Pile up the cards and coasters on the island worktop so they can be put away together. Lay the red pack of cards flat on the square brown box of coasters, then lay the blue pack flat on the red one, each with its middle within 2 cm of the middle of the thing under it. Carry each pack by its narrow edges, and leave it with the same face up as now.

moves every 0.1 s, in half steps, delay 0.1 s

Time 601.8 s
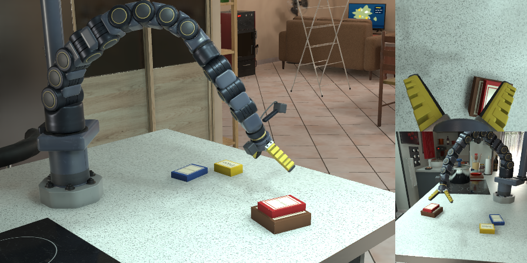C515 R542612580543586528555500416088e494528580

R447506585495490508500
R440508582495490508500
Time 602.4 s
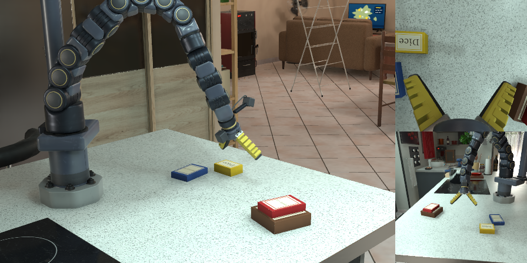C515 R522614607533590528565500424088e487524604

R420516561493490507500e463502577
R416520554493490507500e460510579
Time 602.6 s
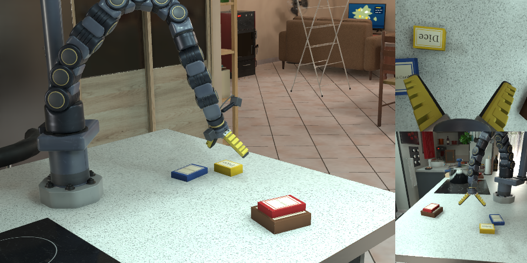C515 R514615614530591527568500427088e483524613

R417522552494490506500
R417526544494490506500
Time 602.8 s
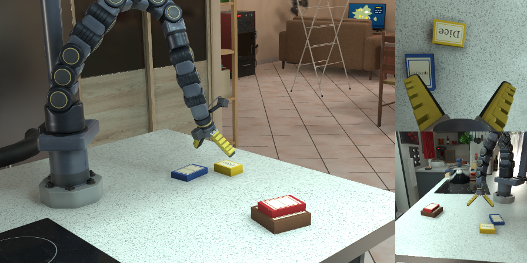C515 R504618620527593526571499429088e478526623

R422530541495490508500
R439532531494492506500
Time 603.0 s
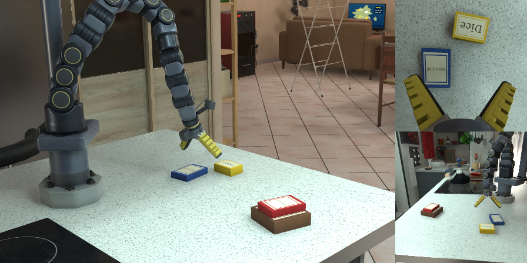C515 R495621625524594525573499432088e472530632

R462534526498494504500
R481528514
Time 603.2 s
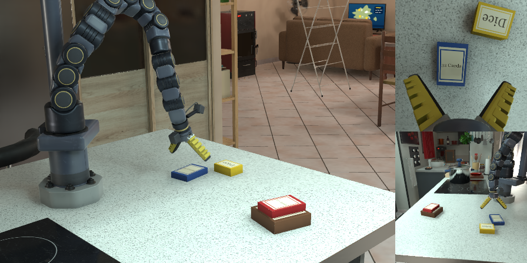C515 R489624629521595524575500434088e469534637

R494514506498498501500
Re505498497
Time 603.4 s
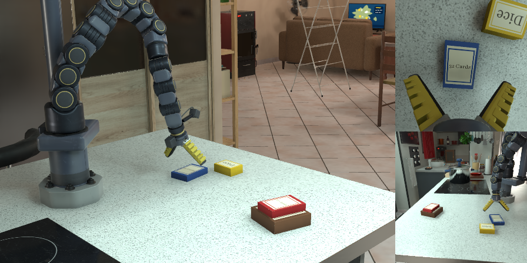C515 R488627630520595524576500435088e468536639

hold
hold
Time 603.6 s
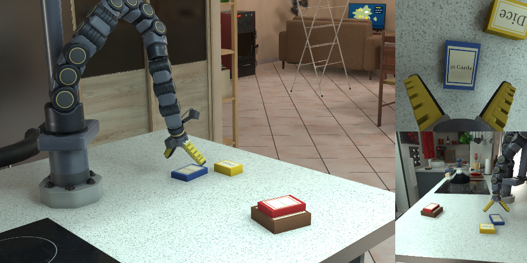C515 R488627630520595523576500435088e469535638

hold
R504516507
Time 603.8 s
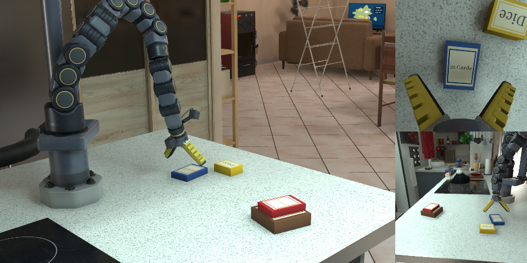C515 R488627630520595523576500435088e469535638

R510532513
R510536513
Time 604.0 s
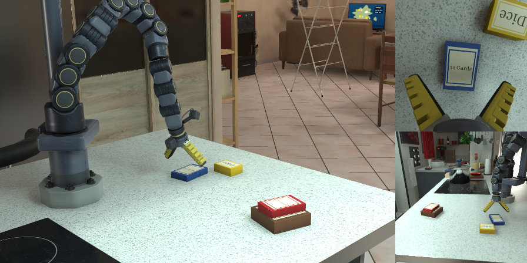C515 R489629631520595523576500435088e470539639

R508530509
R507518507
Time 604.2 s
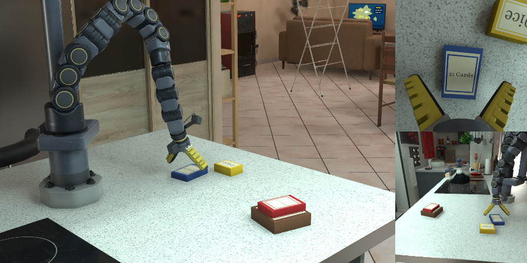C515 R489633632520595523576500435088e471542640

R503510505500500500460
R502506503500500500460
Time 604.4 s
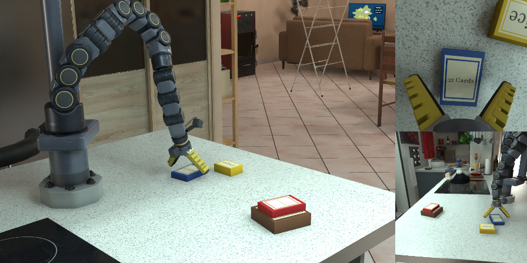C515 R490635633520595523576500435088e472543640

R501504502500500500460
R500502500500500500460
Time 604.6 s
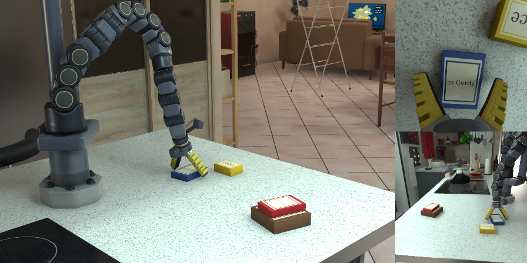C515 R490636633520595523576500435058e472543641

R500502500500500500490
R500502500500500500490
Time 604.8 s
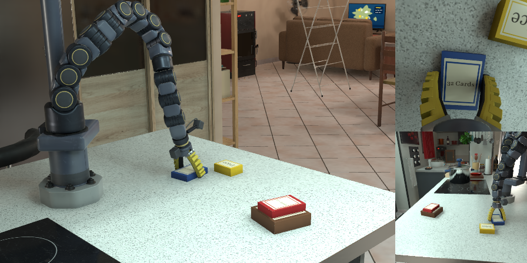C515 R490636633520595523576500435058e472544641

R500502500500500500490
hold
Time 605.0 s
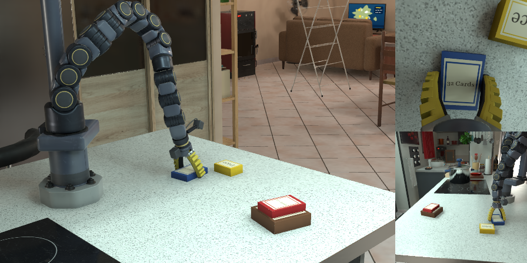C515 R490636633520595523576500435058e472544641

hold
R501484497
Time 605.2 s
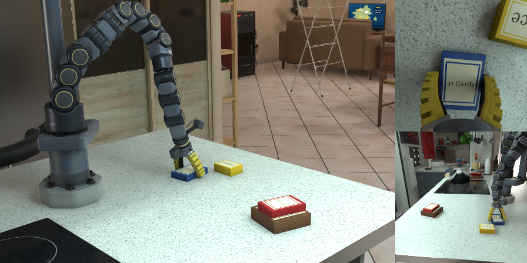C515 R490636633520595523576500435057e472544641

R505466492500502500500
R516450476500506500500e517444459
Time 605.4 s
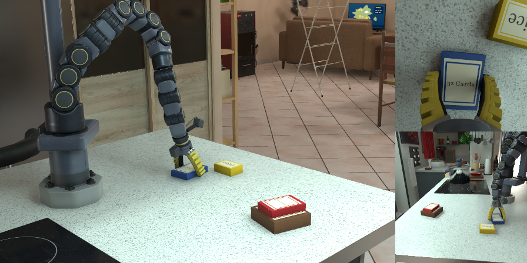C515 R491632632520595523576500435057e472540639

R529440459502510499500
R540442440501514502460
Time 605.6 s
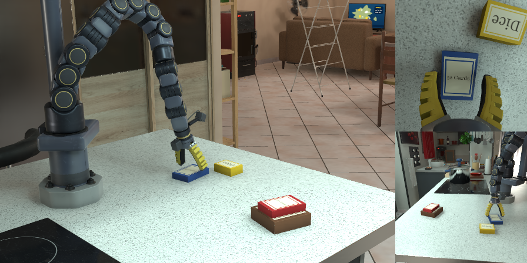C515 R494626628521595523573500432062e474532632

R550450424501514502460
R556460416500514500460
